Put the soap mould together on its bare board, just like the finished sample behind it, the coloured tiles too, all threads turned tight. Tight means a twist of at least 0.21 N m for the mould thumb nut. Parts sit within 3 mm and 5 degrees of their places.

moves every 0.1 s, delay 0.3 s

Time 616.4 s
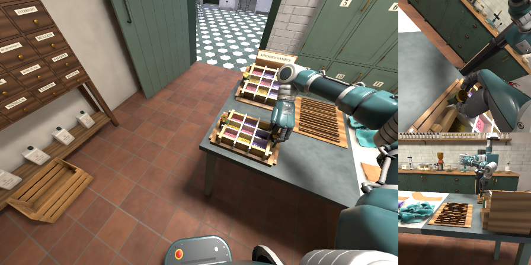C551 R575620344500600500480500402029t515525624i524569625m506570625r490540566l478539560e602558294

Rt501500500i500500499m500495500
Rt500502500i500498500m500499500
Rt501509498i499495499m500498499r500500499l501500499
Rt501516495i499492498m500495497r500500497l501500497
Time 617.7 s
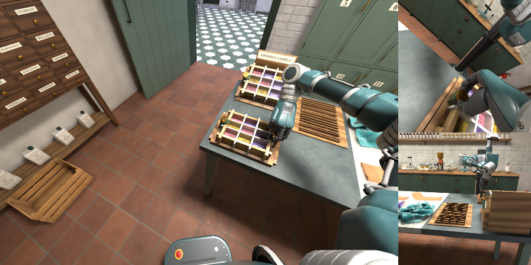C551 R575620343500600500448500415021t514527625i524564626m507564625r490540560l479540554e605559290

R499501497500548500500
R498501497501548499500
R498501497501548499500t504519495r500501499l500501499
R498501497501548499500
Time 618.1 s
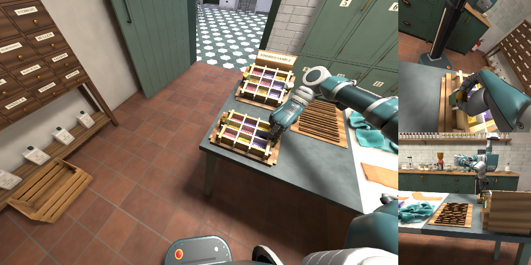C551 R575620343500600500406500466021t514527624i524564626m506564625r490541557l478541552e613560277

R498501497500548500500
R498501497500547500500r499502499
R498501498500546499500
R498502498500545499500
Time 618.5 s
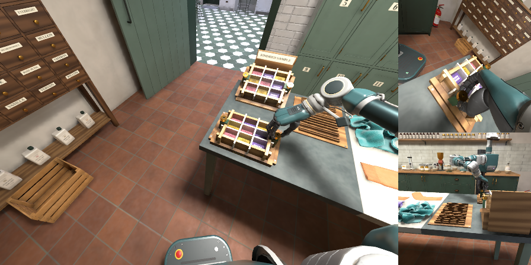C551 R575620344500600500403500524021t513527624i524563625m506564625r490541556l478542551e619560261

R498502497501543499500e503501478
R498502497501541499500
R498502497500540498500
R498502498499540498500
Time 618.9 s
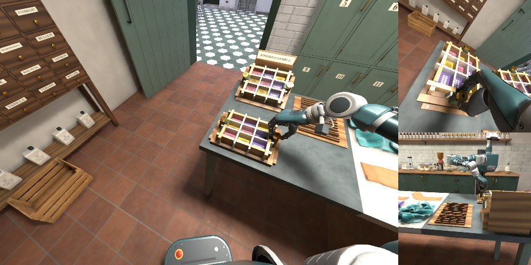C551 R575619344499600500442500581021t513527624i524563626m506564625r490543556l478542551e621559250

R498502498500541499500
R499501498500544499500
R499501498500546498500e496501526
R498501499500547498500
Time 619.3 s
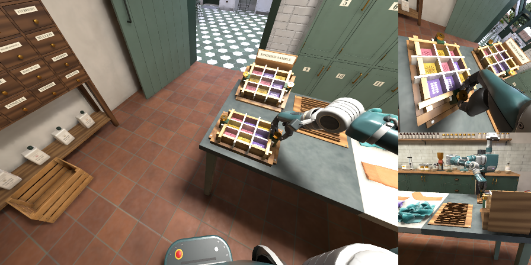C551 R575619344500600500486500599021t513528624i524564626m506565625r490543556l478542551e621558249

R498501499500548498500
R499500499500548498500
R499500499499548498500
R499500499499548498500e481492548
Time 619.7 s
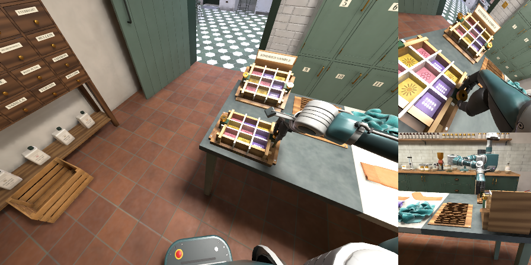C551 R575620344499600501548500588021t514528624i524564626m506565625r490543556l478542551e619561262

R499500499499549498500
R499499499500549498500
R499499499499540498500
R499499499499526499500
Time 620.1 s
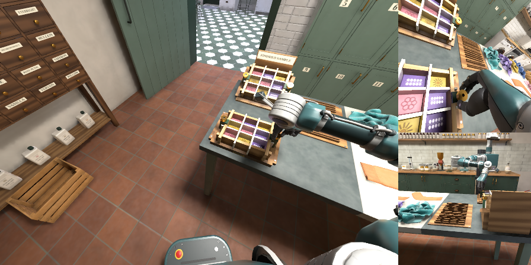C551 R575619344499600501595501531021t514528624i524564626m506564625r490543556l478542551e612560279

R499499499500513499500e494490511
R499499499500505499500
hold
hold
